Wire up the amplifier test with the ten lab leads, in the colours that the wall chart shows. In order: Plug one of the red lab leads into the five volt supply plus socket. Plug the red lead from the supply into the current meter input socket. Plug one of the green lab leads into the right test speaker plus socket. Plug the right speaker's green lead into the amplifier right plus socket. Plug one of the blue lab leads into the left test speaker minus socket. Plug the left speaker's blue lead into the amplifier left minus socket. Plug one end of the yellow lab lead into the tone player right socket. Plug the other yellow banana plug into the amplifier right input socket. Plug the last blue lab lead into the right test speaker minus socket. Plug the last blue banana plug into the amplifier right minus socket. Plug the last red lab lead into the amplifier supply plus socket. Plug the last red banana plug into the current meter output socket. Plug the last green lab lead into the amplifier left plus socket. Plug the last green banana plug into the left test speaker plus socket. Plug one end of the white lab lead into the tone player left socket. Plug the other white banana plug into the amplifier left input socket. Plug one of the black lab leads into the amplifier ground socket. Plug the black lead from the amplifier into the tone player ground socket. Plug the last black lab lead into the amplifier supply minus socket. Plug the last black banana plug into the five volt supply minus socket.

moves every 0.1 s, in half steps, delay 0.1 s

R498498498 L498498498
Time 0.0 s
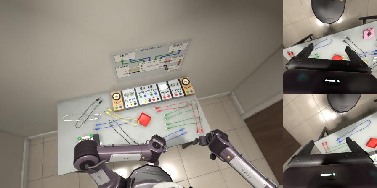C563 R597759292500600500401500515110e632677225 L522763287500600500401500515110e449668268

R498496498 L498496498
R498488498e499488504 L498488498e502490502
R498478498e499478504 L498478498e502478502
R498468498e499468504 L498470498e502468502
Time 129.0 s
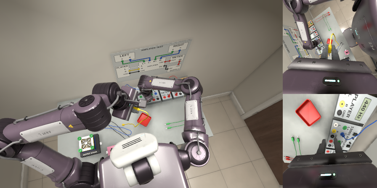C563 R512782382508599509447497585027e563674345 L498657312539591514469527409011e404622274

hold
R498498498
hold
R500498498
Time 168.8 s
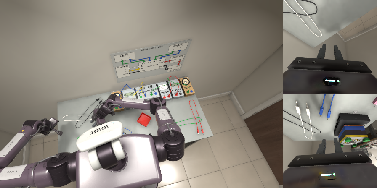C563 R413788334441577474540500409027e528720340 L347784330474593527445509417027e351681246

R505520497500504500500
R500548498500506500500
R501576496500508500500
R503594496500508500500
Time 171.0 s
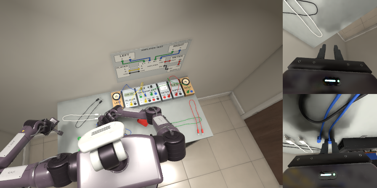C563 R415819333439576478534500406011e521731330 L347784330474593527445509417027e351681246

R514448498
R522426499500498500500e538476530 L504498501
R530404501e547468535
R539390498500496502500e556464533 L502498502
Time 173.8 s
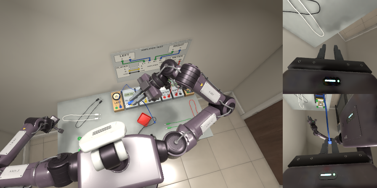C563 R491663322428558462545497411011e595675324 L347784333474593527445509417027e351683248

hold
R502498498
hold
hold
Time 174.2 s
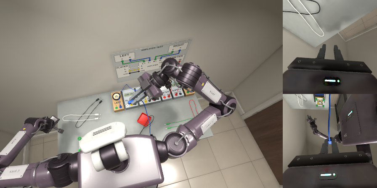C563 R491662322428557461545496411011e596674323 L347783333474593528445509417027e351683248

hold
hold
R503500494
hold
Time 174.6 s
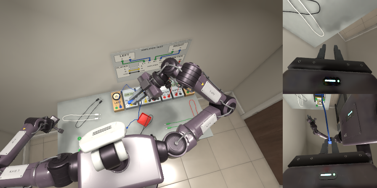C563 R491662322428557461545496411011e595674323 L347784333474593528445509417027e351683248

hold
hold
hold
hold
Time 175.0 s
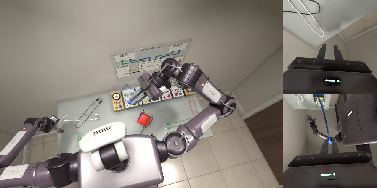C563 R491662322428557461545496411011e596674323 L347784333474593527445509417027e351683248

hold
hold
hold
hold
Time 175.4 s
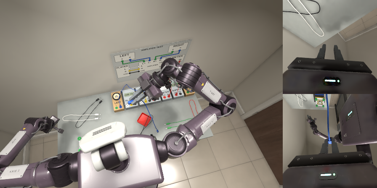C563 R491662322428557461545496411011e596674323 L347784333474593527445509417027e351683248

hold
hold
hold
hold
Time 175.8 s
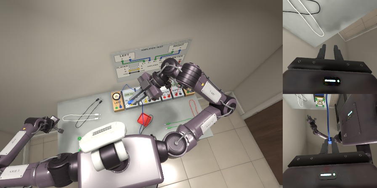C563 R491662322428557461545496411011e596674323 L347784333474593527445509417027e351683248

hold
hold
hold
hold
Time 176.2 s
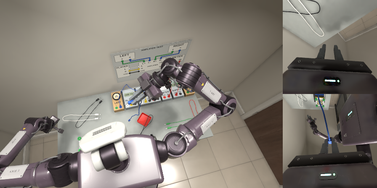C563 R491662322428557461545496411011e596674323 L347784333474593527445509417027e351683248

hold
hold
hold
hold
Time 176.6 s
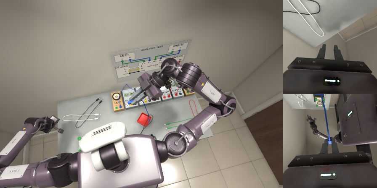C563 R491662322428557461545496411011e596674323 L347784333474593527445509417027e351683248

hold
hold
hold
hold
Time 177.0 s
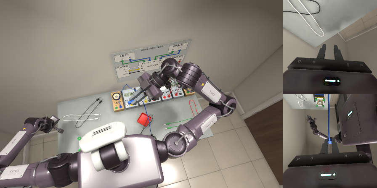C563 R491662322428557461545496411011e596674323 L347784333474593527445509417027e351683248

R494502501502500500500 L502498500
R483504508
R472504514502500498500
R461504518504500499500 L500500500
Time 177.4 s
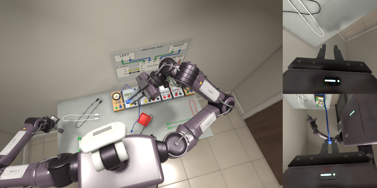C563 R488663323428557461545497411011e594673325 L348783333474593527445509417027e351684249

R452504523504500499500e467476531 L500500502
R447506528504500499500e465470529 L502498502
R447504530506500499500
R447504530506500499500 L504498501
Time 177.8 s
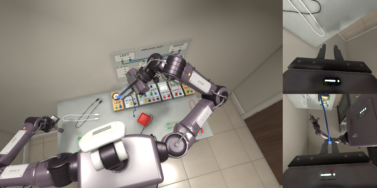C563 R478664329429559462546498411011e587669333 L347784334474593527445509417027e351684249

R445504532504498499500
R440504535504498499500e447468528 L502498500
R438506537507500497500e450460521 L502498502
R436506537507500497500e446462520
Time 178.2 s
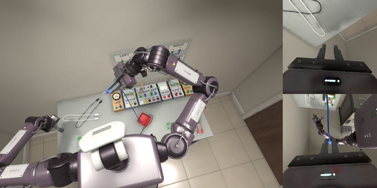C563 R463665338431562464547501412011e575663340 L348784334474593527445509417027e351684249

R438504535506500499500e440472521 L502498500
R440504535506500499500 L504498501
R442504534506500499500 L504498503
R447504532
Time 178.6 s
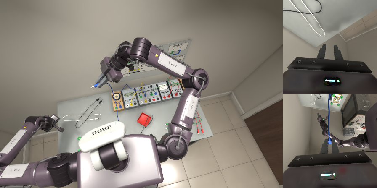C563 R449667347432565466548504412011e562656345 L348784335474593527445509417027e351685250

R453502529504500499500 L504498501
R460502526504500499500
R471500520504500501500 L504496501
R480498515502500500500
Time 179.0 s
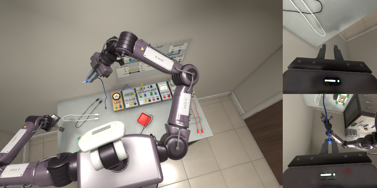C563 R438668354433567468548506413011e550651347 L348784336474593527445509417027e351685250

R488498510502500500500
R493500503
hold
R502498498
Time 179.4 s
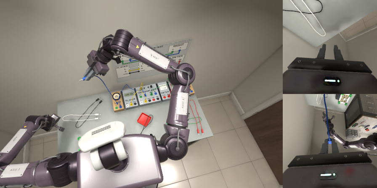C563 R435668356433567468549507413011e546649347 L348784336474593527445509417027e351685250

hold
hold
hold
hold
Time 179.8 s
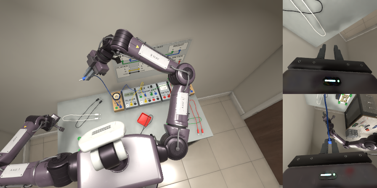C563 R435668356433567468548507413011e546649347 L348784336474593528445509417027e351685250

R505498497
L502498498
hold
hold
